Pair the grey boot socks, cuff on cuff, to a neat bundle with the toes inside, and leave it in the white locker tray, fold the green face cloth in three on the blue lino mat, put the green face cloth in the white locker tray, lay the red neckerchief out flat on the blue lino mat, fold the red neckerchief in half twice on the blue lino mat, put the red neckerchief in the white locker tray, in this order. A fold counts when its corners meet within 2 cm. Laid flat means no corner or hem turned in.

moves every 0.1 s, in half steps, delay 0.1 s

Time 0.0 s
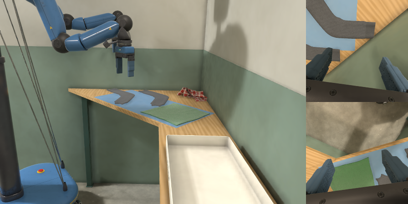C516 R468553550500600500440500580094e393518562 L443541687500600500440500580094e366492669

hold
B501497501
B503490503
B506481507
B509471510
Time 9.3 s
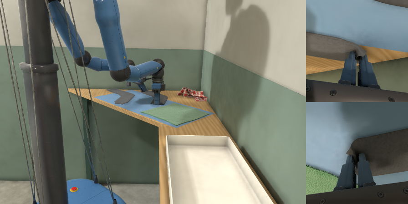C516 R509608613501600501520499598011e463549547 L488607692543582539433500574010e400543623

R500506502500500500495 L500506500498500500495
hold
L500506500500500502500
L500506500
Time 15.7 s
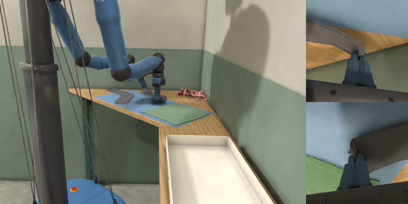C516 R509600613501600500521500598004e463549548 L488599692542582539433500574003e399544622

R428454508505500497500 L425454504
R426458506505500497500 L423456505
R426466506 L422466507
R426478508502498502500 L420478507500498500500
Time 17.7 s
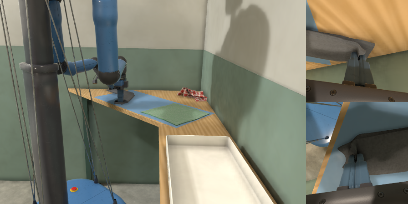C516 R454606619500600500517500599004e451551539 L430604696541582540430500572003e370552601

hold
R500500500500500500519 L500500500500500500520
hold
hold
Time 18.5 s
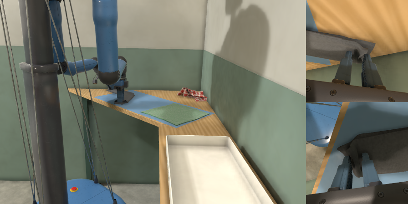C516 R454606619500600500517500599023e451551539 L430605697541582540430500572023e370552602

hold
R498498490 L492498502
R496498474 L475498508
R496482472 L470482503495500505500
R497454484 L474454485488500513500
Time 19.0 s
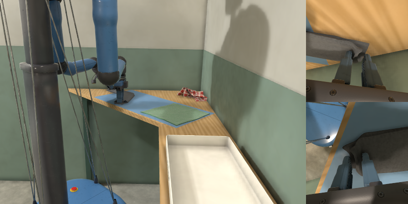C516 R454606616500600500517500599023e451551536 L427604697541582540430500572023e370552601

R507438492500498500500 L483438467483502518500
R521440491502494500500 L490444453482504520500
R538450486503488497500 L501458440486510521500
R556464477505482495500 L510472426488520521500
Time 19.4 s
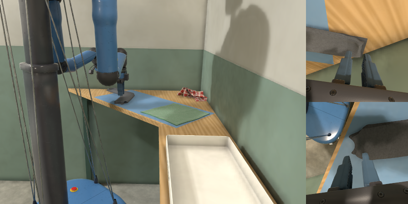C516 R456593613501600502513498599023e451551534 L423592689530591529432499573023e370552602

R570472472505478495500 L514482415488524519500
R575476469505474493500 L517488410490526519500
R578476471507474492500 L519490410490528519500
R579476470507474492500 L519492410488526521500
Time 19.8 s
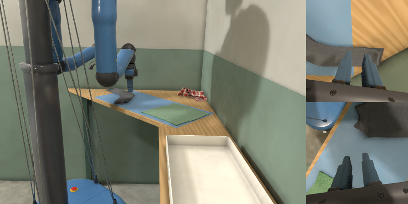C516 R472587607504600507495493600023e451552529 L426588671520596517447496585023e368552599

R578478471507474492500 L521494409488526521500
R574480474507476492500 L525494410490528519500
R567484477507478494509 L530496414491528514509
R560488483508478498500 L539500418494530510500
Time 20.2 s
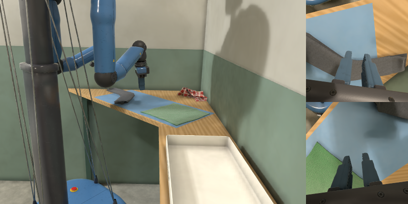C516 R487582601506599513478489597023e449552527 L430587654510599508463496593023e367552598

R555490488509480502518 L546504420497532505518
R549492491511480504500 L548508420497534503500
R547494492511480504509 L550508421497534503516
R547494492509482504500 L550508421498534502500
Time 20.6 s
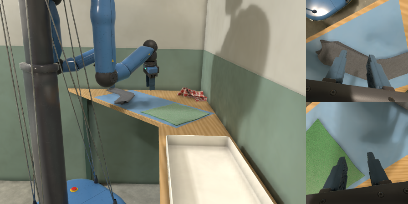C516 R500580598502598522461480590048e450552529 L441588634505600504489497599047e368552599

R547494492509482504509 L550508421498532502509
R547496492511480504500 L552508421497532503500
R536496494509484502500 L540506440496526501500
R518498496 L520504471498514500500
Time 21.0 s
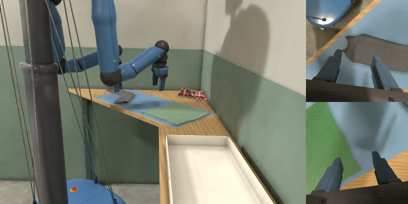C516 R510579596495595529450472582059e454551532 L452590618504600502513498599059e373552601

R502498500
hold
hold
hold
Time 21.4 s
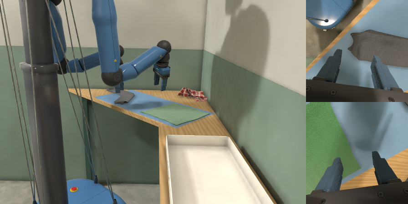C516 R511579596494595530448472581059e456551533 L453590616504600501517498599059e375551601

L502528498510500500500
L502558498518500500500
L500568498521500502500
L498562498520500500500
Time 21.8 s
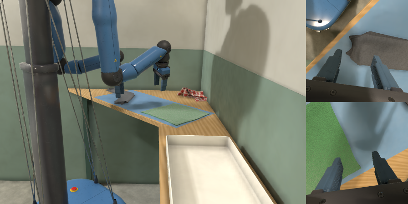C516 R512579596494595530449472581059e455551533 L453599615503599510517490598059e373552601

R500500500 L498548498512500499500
L500534500
L500516502
L500508502500500500490
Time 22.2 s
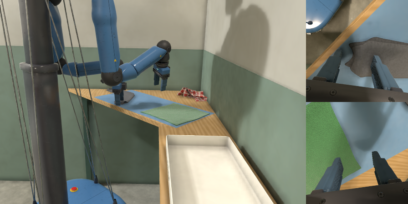C516 R511579596494595530448472581059e456551533 L453607615503599517517483597058e372552600

L501508506502500500500
L502510510504500499481
L503510514
L504510520506500499470
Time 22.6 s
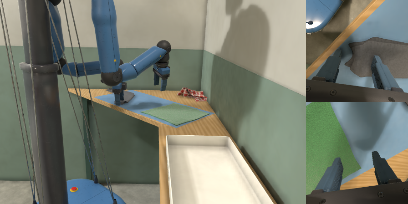C516 R511579596494595530449472581059e455551533 L453607615503599517517483597060e372552600

L505510521508500498500
L504510520508498498485
L504508520
L504508520506500499490
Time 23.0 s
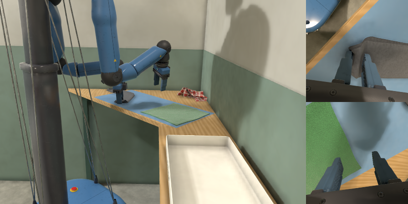C516 R511579596494595530449472581059e455551533 L454608618503598519517481597022e372552600

L504508520506500499490
L502508518506500499493
L501508514504500499493
hold
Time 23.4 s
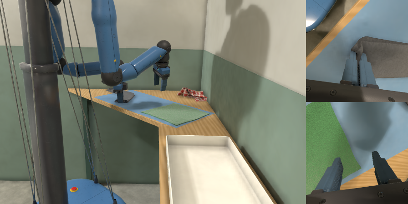C516 R511579596494595530449472581059e456551533 L454608621504598521517478596007e372552600

hold
hold
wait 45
L501504506500498500500
L501488512492494500500
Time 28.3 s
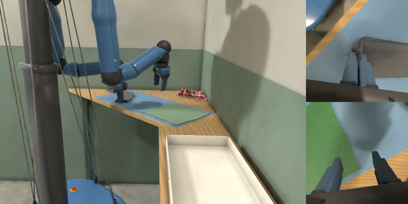C516 R511579596494595530449472581059e456551533 L454608621504598522516478596007e372552600

L498468517482492500500
L498456517476490501500
L497454515476488501500
L497452515476488501500
